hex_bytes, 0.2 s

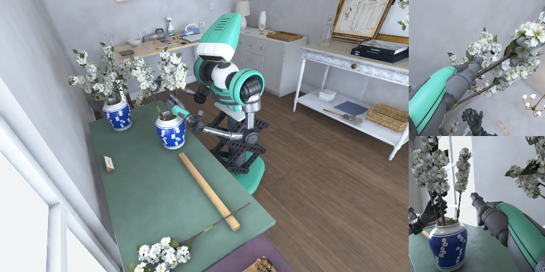R -337 594 1333, 39 45 -81, -52 -62 -59, 0, tips 64 96 79, 23 64 95, 5 66 100, -12 62 95, -30 56 82. L -204 526 1093, -15 -43 89, 88 35 32, 0, tips 64 -96 80, 23 -77 104, 4 -80 110, -12 -75 105, -31 -64 90. Base. Camera 1591, -5 60 80, 100 9 0

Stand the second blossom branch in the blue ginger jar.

800800800800800800FFF800800800800800800800800800800800800800800800800800800800800800FFF8008008008008008008007C48088017CE7F4800800800800800800
